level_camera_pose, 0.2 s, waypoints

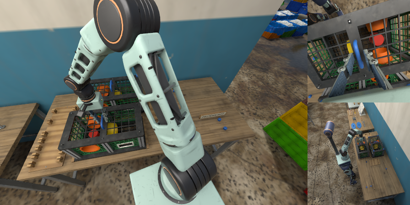R -293 581 364, 0 100 0, -98 0 -18, 32. Base. Head -20 50. Camera 820, 0 77 64, 100 0 0
R427645341500600500402500482032 B500500500 E500500

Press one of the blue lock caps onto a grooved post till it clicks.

R427645341500600500401500483036
